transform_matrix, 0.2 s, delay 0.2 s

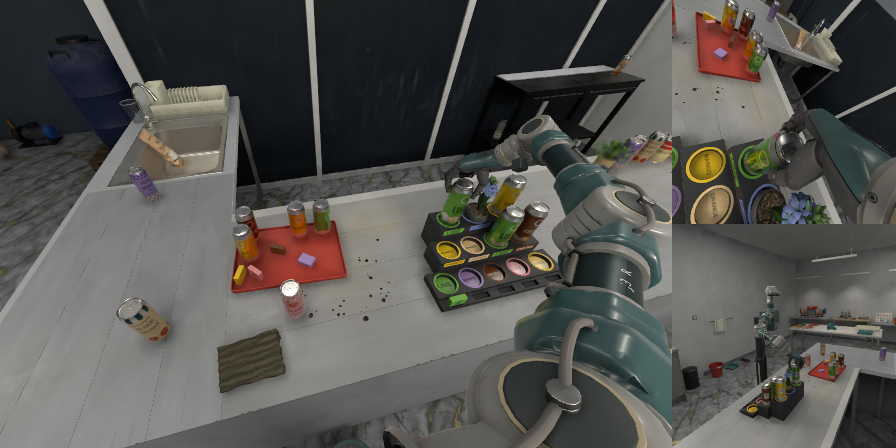R 478 -650 236, 1 1 -100, 87 50 1, 51, tips 15 13 124, 24 80 125, 6 79 125, -10 42 56, -22 42 51. Base. Head -28 46. Camera 124 -47 718, 61 -32 -72, -47 -88 0
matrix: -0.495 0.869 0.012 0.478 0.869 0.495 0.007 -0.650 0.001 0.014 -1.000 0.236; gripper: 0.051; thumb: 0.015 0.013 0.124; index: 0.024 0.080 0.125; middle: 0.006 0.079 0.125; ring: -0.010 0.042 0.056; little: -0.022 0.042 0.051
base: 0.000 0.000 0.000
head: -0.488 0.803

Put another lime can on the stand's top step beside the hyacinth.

matrix: -0.495 0.869 0.012 0.477 0.869 0.495 0.006 -0.649 0.000 0.013 -1.000 0.223; gripper: 0.036; thumb: 0.017 0.036 0.120; index: 0.023 0.066 0.124; middle: 0.006 0.068 0.123; ring: -0.011 0.043 0.056
head: -0.491 0.803
